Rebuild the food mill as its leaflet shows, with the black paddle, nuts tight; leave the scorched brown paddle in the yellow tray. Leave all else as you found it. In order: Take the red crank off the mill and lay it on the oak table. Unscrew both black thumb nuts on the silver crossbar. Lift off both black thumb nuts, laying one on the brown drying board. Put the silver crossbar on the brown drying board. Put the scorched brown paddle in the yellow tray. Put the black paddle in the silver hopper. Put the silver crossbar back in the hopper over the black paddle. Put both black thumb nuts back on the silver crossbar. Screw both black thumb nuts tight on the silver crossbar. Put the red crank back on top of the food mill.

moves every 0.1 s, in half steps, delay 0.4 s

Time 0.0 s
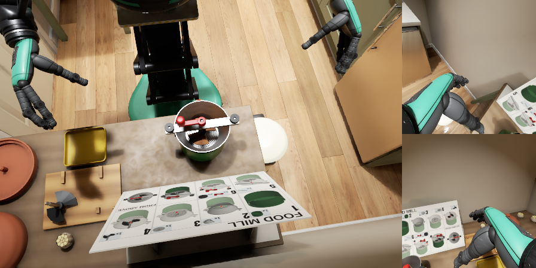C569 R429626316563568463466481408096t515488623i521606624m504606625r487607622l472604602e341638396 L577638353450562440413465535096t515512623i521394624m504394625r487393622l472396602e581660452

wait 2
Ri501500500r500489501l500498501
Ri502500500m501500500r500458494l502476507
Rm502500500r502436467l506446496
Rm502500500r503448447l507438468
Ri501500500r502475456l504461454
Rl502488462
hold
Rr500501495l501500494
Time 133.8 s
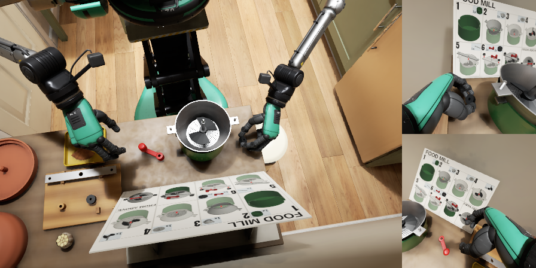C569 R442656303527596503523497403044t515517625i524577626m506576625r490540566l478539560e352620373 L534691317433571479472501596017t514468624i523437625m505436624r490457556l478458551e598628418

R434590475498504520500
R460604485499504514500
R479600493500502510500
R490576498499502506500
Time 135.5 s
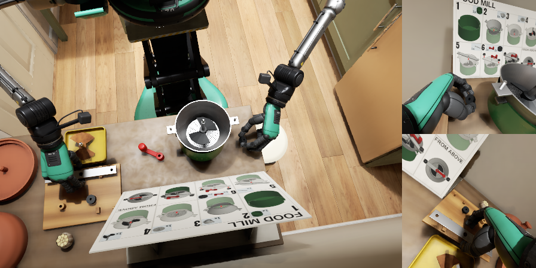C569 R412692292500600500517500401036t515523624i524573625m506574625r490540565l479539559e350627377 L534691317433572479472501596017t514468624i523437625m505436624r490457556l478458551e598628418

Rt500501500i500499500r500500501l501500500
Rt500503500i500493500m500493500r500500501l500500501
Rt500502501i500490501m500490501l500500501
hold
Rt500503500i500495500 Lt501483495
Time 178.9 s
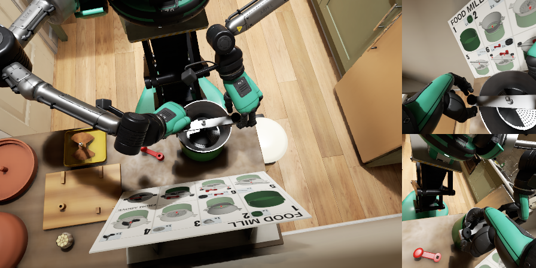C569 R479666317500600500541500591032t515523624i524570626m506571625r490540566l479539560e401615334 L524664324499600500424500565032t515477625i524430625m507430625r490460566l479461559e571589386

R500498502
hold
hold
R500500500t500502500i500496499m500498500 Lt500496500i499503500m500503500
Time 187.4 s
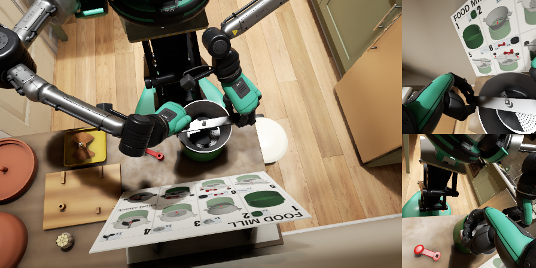C569 R479666317499600499567501574018t515530624i523563624m506564625r490540559l479540553e391614337 L524664324500600501447500585017t515469623i524437625m506436625r491460563l479461557e579592394

R500498498501588496500 L500500500500588502500r499500497l500499498
R500498498500584498500t502518494i499492498m499490496r500501499l500501499 L498500500500584502500
R500498500500582500500r500501499 L498500498500582502500
R502498500500582500500e522446511 L500500498500582500500t501484495i499508498m500508497r500499498l500499498
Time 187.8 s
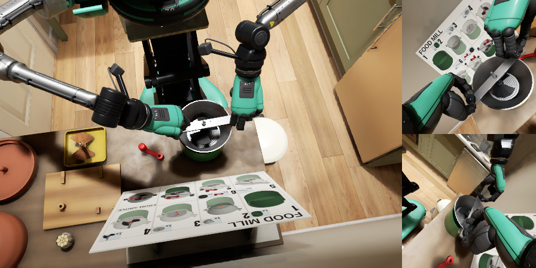C569 R479666317499600499600501507017t515531624i524563625m507564625r490541557l479541552e378608346 L524664324501600501520499598017t515469623i523437625m506436624r491460560l479460555e590601406

R502498498500586498500 L500500498500586500500
R500496498500590498500 L500498500502590500500e487524454
R500496498500600500500 L502500500502600500500r500498499l500499499
R500496498500608502500e594448483 L502500500502608500500e461512426
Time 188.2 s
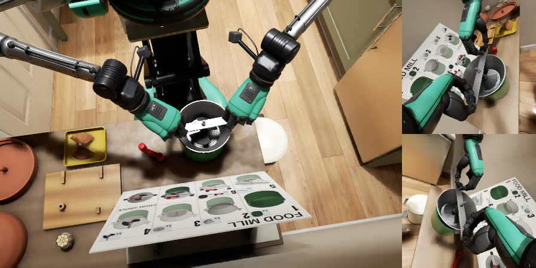C569 R479666317499600500586501450017t515531624i524562625m506564625r490542556l478542551e379597350 L524664324500600500572500569017t515469623i523438625m506437624r490460558l478460553e592608405

R500498498500612500500 L502500502502612500500
R500498500498614500500e612468485 L502498502500612500500e438506419
R500498502500608500500 L502500500500608500500
R500496500500598500500e592492491 L502498500500598498500t500488497i499507498m500507498e438500435
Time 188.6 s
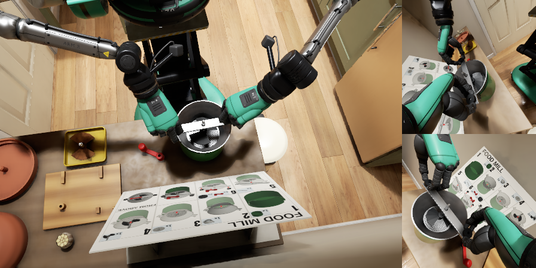C569 R480666317500600501536501407017t515531624i524562625m506564625r490542556l478542551e392588348 L524664324500600500600500509017t516469623i524438625m506437624r490458556l478458551e587612392

R500496500500578500500 L500498500502578498500t500490497i499506498m500506498
R498498502500554502500 L500498502500554498500t500490497
R498498502502528500500t503519494i498493497r500501500 L500498502500528498500i499505498
R500498502500510500500 L502498502500510498500
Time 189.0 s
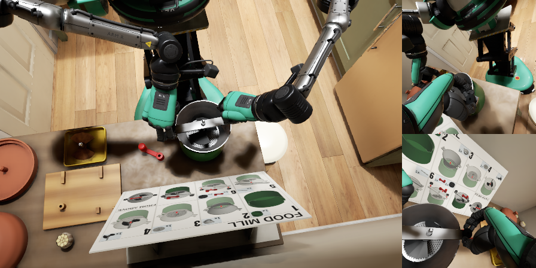C569 R480666317501600500459501409017t515531624i524562625m506564625r490542556l478542551e413584345 L524664324499600499576500435017t515469623i524438625m506436625r490457556l478458551e575614377

Lt501488496i499506498
Lt501486496i499507498m500507497
Lt502484495i498508498m500508497
hold
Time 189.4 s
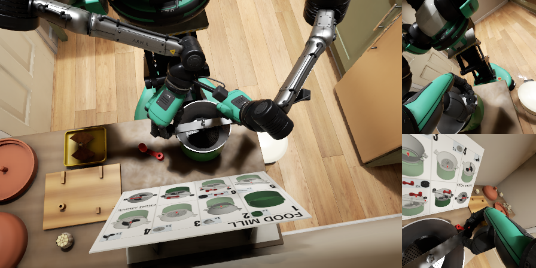C569 R480666317500600500431500428017t515531624i524562625m506564625r490543556l478542551e419584344 L524664324499600500551500414017t514469624i524438625m506436625r490457556l478458551e570614373

Rt501510497i499496499m500495498 Lt501492498i499504499m500504499
R498498500t499500500i500499500m500499500 Lt500501500i501500500m501500500
Rt500499500i500501500m500501500 L500498502500498500500i501499500m500499500
Rt500499500i500502500m500502500 Lt500502500i500498500m500498500
R500498502500488500500t500499500i500503500m500503500 L500500500500488500500t500502500i500498500m500498500
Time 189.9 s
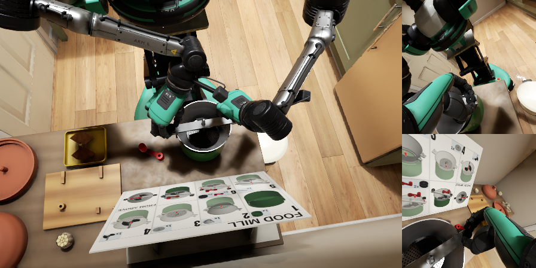C569 R480666317500600500431500428017t516531624i523562625m506563625r490543556l478542551e419584344 L524664324500600500550500414017t515469624i524438625m506436625r490457556l478458551e570614373

R500498502500470500500t500499500i500503500m500503500 L500500500498472500500t500502500i500497500m500497500e515494514
R500500502502448500500t500496500i500504500m500504500r500498503l500499503 L498500502498450500500t500503500i500496500m500496500
R500500500502424500500i500504500m500504500r500497504e435496508 L497498503498424500500m500497500r500500501l500500501
R498500502500406500500i500504501r500498506l501498506 L498500502500406500500t501503500i500497500r500500503l500502503e558494562
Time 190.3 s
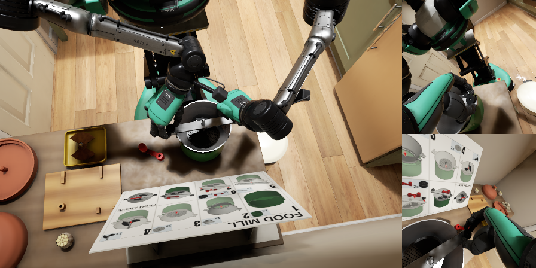C569 R480666317500600500433500426022t516528624i524564625m506565625r490543556l478542551e418584344 L524664324500600500554500416022t514472624i524436625m506434625r490457556l478458551e571614373

R500498502500394500500r500500504l500499503 L500498500498394502500r500501504l500501503
R500500502500388500500r500500503l500500503e390530517 L498498500498388502500i499498500r500503504l501502505
R500500502500388500500r500500502l500500502 L498498502498386502500r500502505l501500503
R500498502500392498500r500500502e408544519 L498498502498392502500t500501501r500501505l500500503e539480576
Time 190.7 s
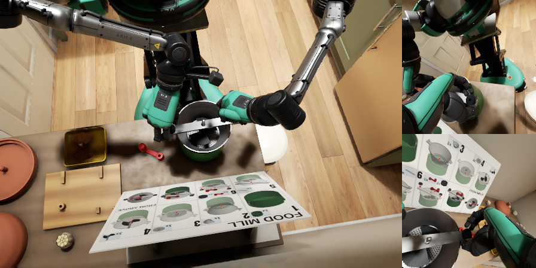C569 R480666317500600501478501403030t515524624i524569625m506570625r490540560l478540554e406584346 L524664324501600500587499452028t514475624i524432625m506430625r490458557l478458552e580613382

R498500500500400498500r500500502 L498496500498402502500r500500504l500500502
R498500500498410498500r500500502l500500501 L498496500498410502500
R498502500500416498500 L500500502498414500500r500500502e506468538
R498500498500418498500 L500498502498418500500l501500501
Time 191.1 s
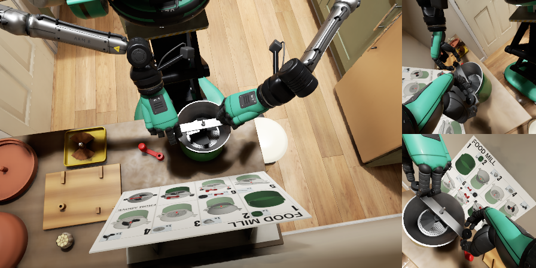C569 R480666317499600501554502416031t515524624i524570626m506570625r490540564l478540558e385591349 L524664324501600500596499529031t515476624i523430625m506430625r490460563l478460556e590611398

R498500498500418498500 L500498502498420500500
R500500498500416500500l501499501e507544477 L498498500498418500500e491480494
R500500500502414500500 L498498500498412500500l500501501
R502500500502406500500 L500500498498404500500
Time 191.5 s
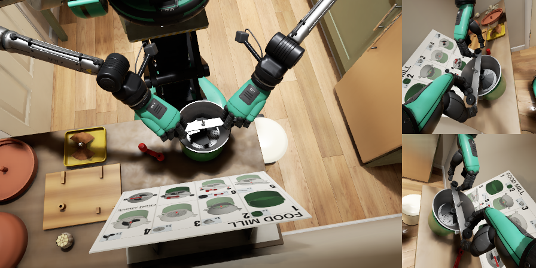C569 R479666317499600500593501464031t515524624i524570626m506570625r490540566l478540559e377601349 L524664324501600501560499580031t515477625i523430625m506430625r490460566l478460558e592604406

R500500500502396500500e558534457 L500500498498396498500e450452440
R500500500500390500500 L498500498500390498500
R502498500500388500500e591514458 L498498498500386498500e417450419
R502498500502390502500 L500498500500390498500
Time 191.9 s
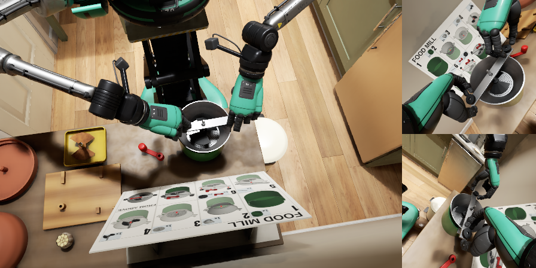C569 R479666317499600499597501526031t515524624i524570626m506570625r490540566l479539560e381610343 L523664324500600500502500600031t515477625i523430625m506430625r490460566l479461559e588599403

R502498500502396502500e598504472 L502498502498396498500
R502502502500412502500 L502502502500412498500
R500500502499432504500 L500500502502432498500e447492462
R500500500499458504500 L500500502502458498500
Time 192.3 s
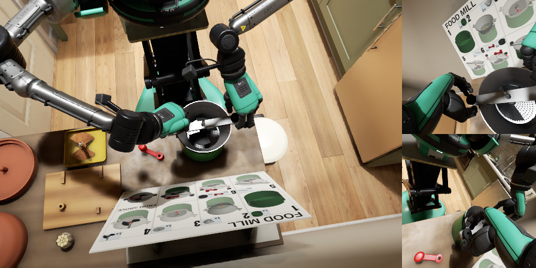C569 R479666317501600499549500587031t515524624i524570626m506570625r490540566l479539560e398614335 L523664324499600500430499571031t515477625i523430625m506430625r490460566l479461559e574590388

R500498500500482502500 L500498502500482498500e477490491
hold
hold
L500500502502500500500
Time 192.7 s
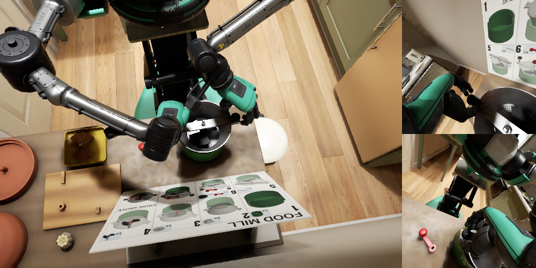C569 R479666317501600500501500600031t515524624i524570626m506570625r490540566l479539560e411615332 L523664324499600500404500529031t515477625i523430625m506430625r490460566l479461559e563589379

hold
hold
Rt500506500i500494500m500495500 Lt500494500i500505500m500505500
R500500502t500510500m500490500 Li500510500
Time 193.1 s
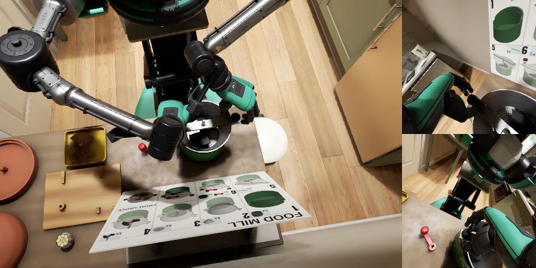C569 R479666317500600500499500600031t515524624i524570626m506570625r490540566l479539560e412615332 L523664324500600500404500527031t515477625i523430625m506430625r490460566l479461559e562588379

Rt500505500i500494500 L500500500t500494500m500505500
Rt499499500i500494500m500495500 L500500500500502500500t500495500i500505500m500505500
R500500500500502500500t500504498i500497499m500499499 Lt500500499i500500499m500505500
R500500500500504500500t501514496i499495498m500497498r500500498l500500498 L500500500500504500500t501495498i500504499m500501499
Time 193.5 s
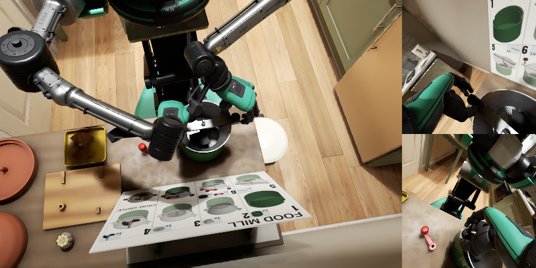C569 R479666317500600500499500600023t516528625i524566626m506566625r490540566l479539560e412615332 L523664324500600501404500527024t515473625i523434625m506434625r490460566l479461559e562588379

R500500500500520500500t502521494i499493497m500494497r500500497 L500500500500518500500t501487496i499508498m500503498r500500497l500500498
R500500500500538500500t501518495l501500497 L498500500500538500500t501484496i499509498m500504498l501500497
R500498502500564500500t501513496i499494498m500494497r500500497l501501497e445494511 L498498502500564500500t501486496m500504498r500500497
R500498502498586500500r500500497 L498498502500586500500m500505498r500500497l501499497
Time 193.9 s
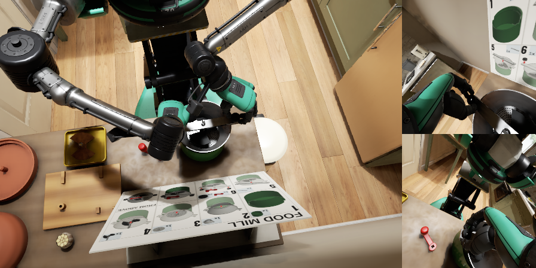C569 R479666317500600500501500600019t516529624i524562625m506563625r490540565l479539559e411615332 L523664324500600501404500528020t515472624i524437625m506438625r490460566l479461559e562588379

R500498500498602498500m500494498l500500498e408490527 L500498502500602502500t501487496i498509497r500500497e573514567
R500500500500610498500t502515496i499494498m500493498r500500497l500500498 L500498502502610502500t501485495i498510496m500507497r500500497l500500498
R500500500500612498500t502517495i499493498l500500498e411484540 L500498502502612500500t501483495i498512496m500508497r500500497l500500498
R500500500500610498500t502519494i499492498m499491497r500501497l500501498e421474544 L500500502500610500500t502482494l500500498
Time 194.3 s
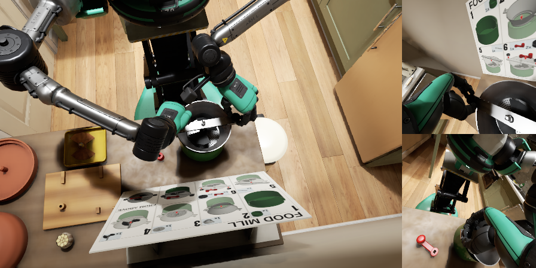C569 R479666317499600499542501591018t515530624i524562625m506563625r490540562l479540555e401614334 L523664324500600501425500566017t515469624i525437626m506437625r490460563l479461556e571589386

R500500500499602496500l500501498 L500500502500602502500m500508497r500499497l500499498
R500498500499594496500r500501498e461458539 L500498502500594502500l500499498
R500498500500586498500l500501499 L500498500500588502500
R500498500500584498500 L500500498500584502500r499499499l500499499
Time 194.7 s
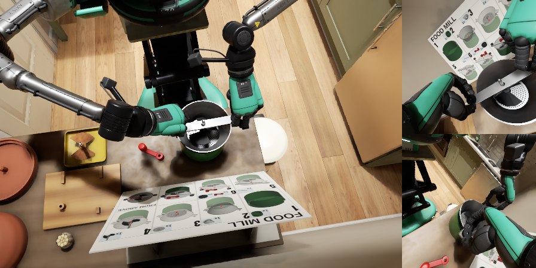C569 R479666317498600500594502533017t515530624i524562625m506563625r490540559l479540553e383611342 L523664324501600501494499600016t515469624i525438625m506438625r490460559l479460553e586596401

R500498500500582498500t503519494r499501499l500501499 L500500498500582500500
R502498502500582500500 L500498500500582500500
R502498500500586500500e529466496 L500500500502586500500r500498499e493524466
R502498500500592500500 L500500500502590500500
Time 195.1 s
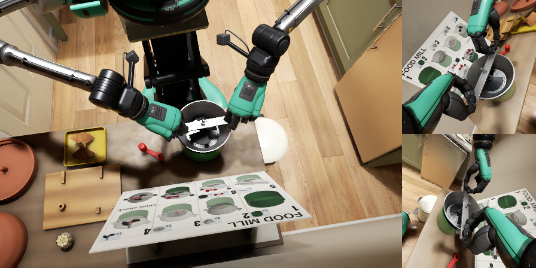C569 R479666317499600500595501470017t515530624i524561625m506563625r490541557l478541552e377601349 L523664324500600500555500583016t515469624i525439625m506438625r490459557l478459551e592605407

R500498498500600500500 L500500500502600500500
R500498498500608500500e590454481 L502500500502608500500e463518426
R500496498500612500500 L502500500502612500500
R500496498500614502500e614466482 L502500500500612500500e440506417
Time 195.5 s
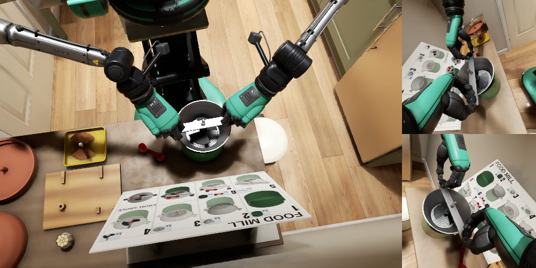C569 R479666318500600501560501420017t515531624i524562625m505563625r490542556l478542551e382594349 L524664324501600500593499536016t515470624i525439625m506438624r490457556l478458551e591610400

R500496500500608502500 L502498502502608500500
R500498502500598502500e594492490 L502498502502598500500t501485496i497510497m500506498e436500437
R500498502500578500500 L500498500500576498500t501488497i497508497m500505498
R500498502500556500500 L500498500500554498500
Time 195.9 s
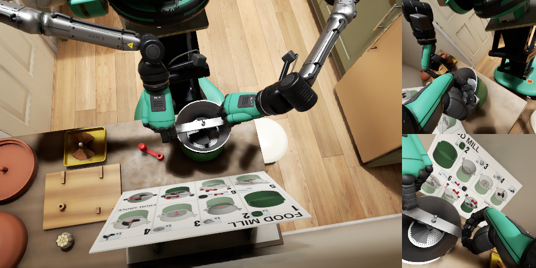C569 R479666317501600501486501401017t516530624i524562625m506563625r490542556l478542551e402586345 L524664324500600499591500459016t515469624i525438625m506438625r490457556l478458551e581614384

R498498502500530500500 L500498502500530498500
Rt502516495i498493497m500493496r500501499 Lm501504498
Rt502518494m500492496
Rt502519494i498492497m500491496 Lt501485495i499510497m501505498
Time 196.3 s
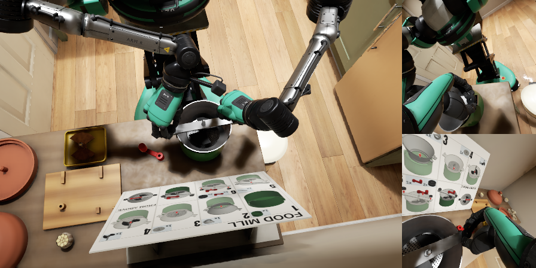C569 R480666317501600500434500425017t516530624i524562625m506563625r490542556l478542551e417586343 L524664324499600500555500416017t515470624i524438625m506438625r490457556l478458551e571614374

Rt503519494 Lt501483495m500506498
Rt502515496i499494499m500494498 Lt501486496i499508497m500505498
Rt501505499i500498499m500498499 Lt500496499i499503499m500502499
Rt500499500i500501500m500501500 Lt500501500i499499500m500499500
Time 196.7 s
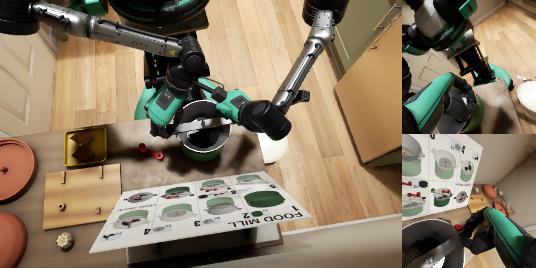C569 R480666317501600500431500428017t515530624i524562625m506563625r490543556l478542551e418586343 L524664324500600500550500414017t515470624i524438625m506438625r490457556l478458551e570614373

R500496500500498500500t500499500m500501500 L502498500500498500500t500502500i499499500
R500496500500494500500t500499500i500502500m500502500 L500498500500494500500t500502500i499498500m500498500
R500498502500478500500t500499500i500503500m500503500 L500500502500480500500t500503500i500498500m500498500
R500500502500460500500t500496500i500506500m500505500r500499502l500499501 L500500502498460500500t500505500i500494500m500494500r500501501l500501501e526496522
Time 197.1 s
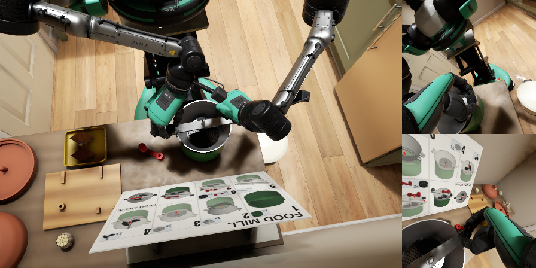C569 R479666317501600500431500428019t515529624i524562625m506563625r490543556l478542551e418586343 L524664324500600500551500414018t515471624i524437625m506437625r490457556l478458551e570614373

R498500500502434500500t500495499e447494509 L500500502498432500500i500494500r500501502l500501504
R498500500500410502500i500504500m500503500r500499505l501498505 L498498502498410500500i500496500r500502506l500501503
R500500502500394502500t500499500r500499504l501499504 L498500502500394500500r500501504l501502506e564494573
R500500502500386500500m500501500r500499507l501499506 L498498500498386502500r500503504l500500503
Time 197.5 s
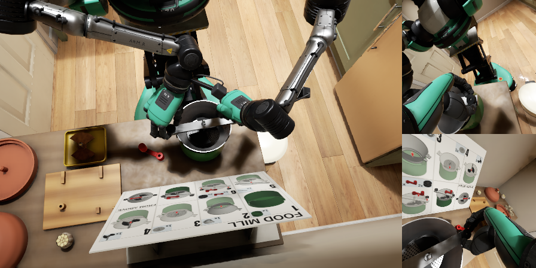C569 R479666317501600500443500418025t515526625i524566625m506567625r490543556l478542551e414586344 L524664324500600500563500422025t515474624i524434626m506433625r490457556l478459551e573614375

R500500502500384500500i500501500e387536523 L498498500498386502500r500502503l500500503e555486586
R497500503500388500500r500499504l500499504 L498498500498388502500r500501503l500500502
R498498502500396498500r500500502l500500502 L498498502498396502500
R498500500500404498500e442542514 L498498502498404502500e518472557
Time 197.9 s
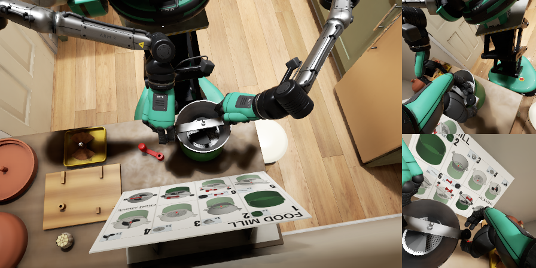C569 R479666317499600501511501401032t515523624i524570625m506570625r490541562l479540556e396588346 L524664324501600500599499483032t515477624i524430626m506430625r490460561l478461557e585612389

R498500498500412498500 L498498502498410502500r500499502l501500501
R498500498500416498500 L500498500498416500500
R500500498500416498500 L500498502498418500500
R500502498500418498500 L498498500498420500500e492478498
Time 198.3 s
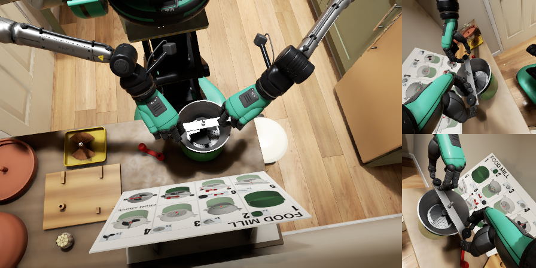C569 R479666317499600500576501435032t515523624i524570625m506570625r490540566l478539560e379597350 L523664324501600501583499556032t515477624i524430626m506429625r490461564l478461559e592608403

R500502500502430498500 L498498500498430500500
R500500500502448500500 L500498498498446500500
R500500500500470500500 L500498500498470498500
hold
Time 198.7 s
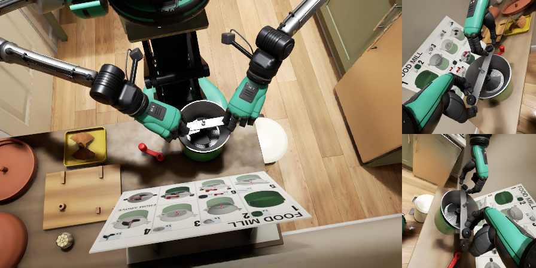C569 R479666317499600499600501490032t515523624i524570625m506570625r490540566l478539560e377606347 L523664324500600500537500593032t515477624i524430626m506429625r490460566l479461560e591602406

L500500502500498500500
hold
hold
Rt500503500i500498500m500498500 Lt500497500i500503500m500502500
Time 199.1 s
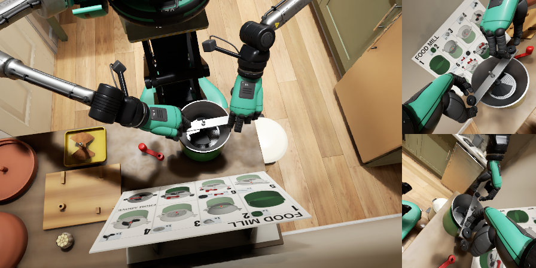C569 R479666317500600500599500515032t515523624i524570625m506570625r490540566l478539560e379610344 L523664324500600500513500599032t515477624i524430626m506429625r490460566l479461560e589600404

Rt500509500i500493500m500492500 Lt500492500i500506500m500508500
R500498502500502500500t500503500i500497500m500498500 L500500500500502500500t500490500m500510500
Rt500507498i499497499m500497499r500500499l500500499 Lt500496500i500506500m500505500
Rt501514496i499494499m500494498r500500497l501500497 L500498500502502500500t501500500m501500500
R500500500500504500500t502523492i499490497m500489496 L500500500502504500500t501492498i499504499m500504498r500500499l500500499
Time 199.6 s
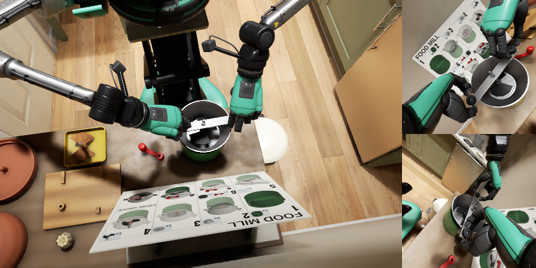C569 R479666317500600500599500515027t515526624i524568625m506568625r490540566l478539560e379610344 L523664324500600500513500599027t515474624i524432626m506432625r490460566l479461560e589600404

R502500500500514500500t502521493r500500497e497490505 L500500500500514500500t502483494i499506497m500508496r500500497l500500497
R502500500500528500500i499491497r500500497l501500498 L500500502500526500500t501483495
R502498502500544500500l500500498 L500500502500542500500t501484495i499506498m500509497r500500497
R500498500500556498500i498493498r500500497l500500498e489466520 L500498500500556500500r500500497l501499498
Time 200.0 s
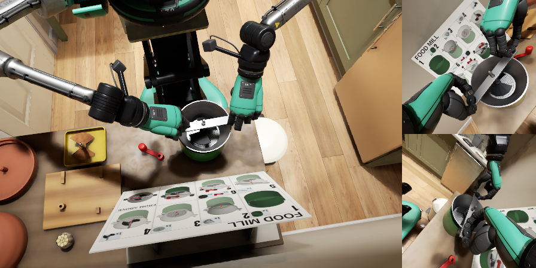C569 R479666317500600500599500513018t516531624i524564625m506564625r490540563l479539557e379610345 L523664324500600500515500599020t515472625i524438626m506436625r490460566l479461559e589600404

R500498500500560498500m499490496r500500497l500500498 L500498500500562500500l501499498
R500498500500560500500 L500500500500560500500t498486496r500500497l501499498
R500498500500550500500t505519493m499489496r500501497l500501498 L500500500500550500500r500500497l500500498
R500496500500538500500 L500500500500538500500e500510492
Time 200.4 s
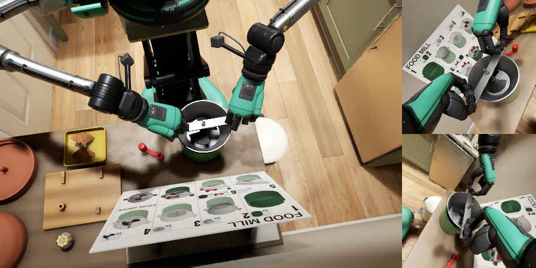C569 R479666317500600500599500484017t514532623i524563624m506565625r490540561l479539555e377605348 L523664324500600500542499591016t517469624i523439625m506436625r490460562l479460556e591604406

R500496500500522500500 L500500500500522500500t496486496r500499497l500500498
Rt506519494m500488495r500501499l500501499 Lt496485495l500499498
Lt496483494i499507498m499510496
Lt496481493m499511495r499499499l500499499
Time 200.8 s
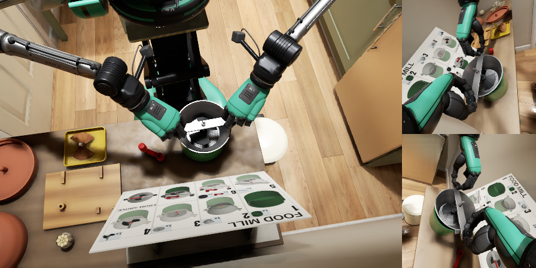C569 R479666317500600500587500451017t513532623i523563624m506565625r490541557l479540553e377599350 L523664324501600500571500570016t518469624i523439625m506437625r490460559l479460554e592607405

R500498500500502500500t507519493r499501499l500501499 L498500502500502500500t497480493i499508498m499512495
R500498500500512500500e503488503 L500500502500512500500r499498499
R500498500500524500500 L500500500500524500500t497481493l500500499
R500498500500536498500 L500500500502536500500
R500498500500544498500 L500500500502542500500
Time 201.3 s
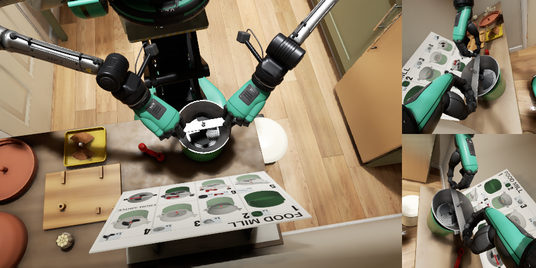C569 R479666317500600500585500448017t513532623i523563624m507566625r490542557l478541552e378598350 L523664324501600500574500568015t517468624i523439625m505436625r490459557l478458552e592608405

R500498500500540500500 L500500500500540500500t496481493
R500498500500532500500e521478498 L500500502500532500500
R498498500498520500500 L500500502500518500500
Lt494482493m501513494
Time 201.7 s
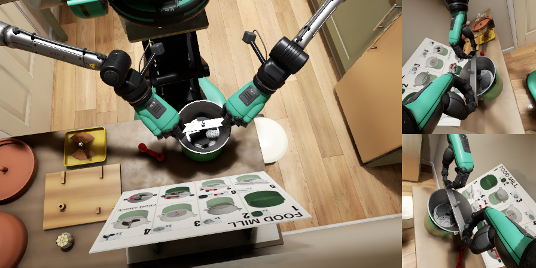C569 R479666317500600501574500433016t514533623i523563624m507566625r490542556l478542551e380595350 L523664324500600500585499552015t517468624i523439625m505437625r490457556l478458551e592610402

Rm499486494r500501500 L500498502500502500500
hold
L500500500
R500498500500502500500t508519493 L500500500500502500500
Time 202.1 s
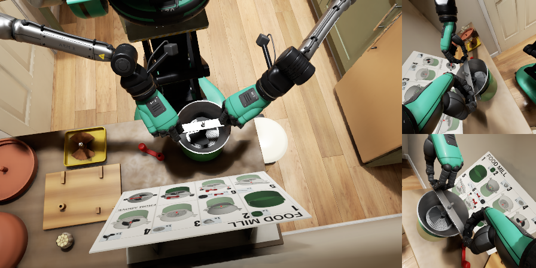C569 R479666317501600500560500420016t514533623i523562624m507566625r490542556l478542551e383592350 L523664324500600500593500536013t517467623i523440625m504436625r490457556l478458551e591611400

R500498500500514500500 L500498500500516500500
R500498500500528500500 L502498502500528500500t493483494i499505498
R500498500500536500500 L502500502502536500500e489498477
R500498500500536500500 L502500500502534500500
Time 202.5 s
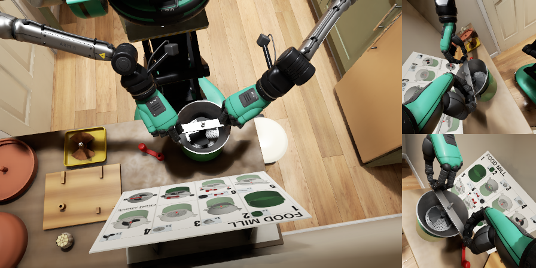C569 R479666317501600500560500420016t514533623i523562624m507566625r490543556l478542551e383592350 L523664324500600500594500535013t517467623i523441625m505436625r490457556l478458551e591611400

R498498500500524500500 L500498500500522500500
hold
Lt492483493i500504499
hold
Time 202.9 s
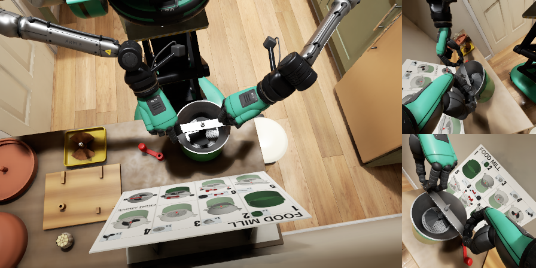C569 R479666317501600500543500410016t515533623i523562624m507566625r490543556l478542551e388589349 L523664324500600500599500516013t516467624i523441624m505436625r490457556l478458551e589612396

R498498500500504500500
R498498500500516500500
R498498500500528500500e529484498
R500498502500536500500t509519493m498485493
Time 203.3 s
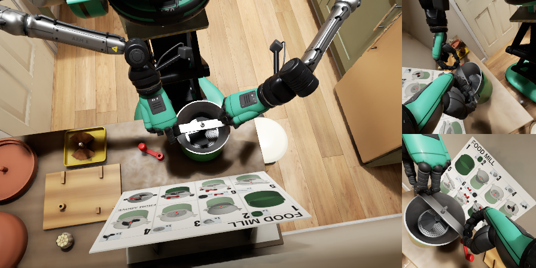C569 R479666317501600500537500407017t515533623i523562624m507567625r490543556l478542551e388589349 L523664324500600500599500510013t516467624i523441624m505435625r490457556l478458551e589612395

R500498502500536502500
R498498500500524502500
R496498499t503516495i499496499
R496498501500502500500t499515495m500485494 L500500502500502498500
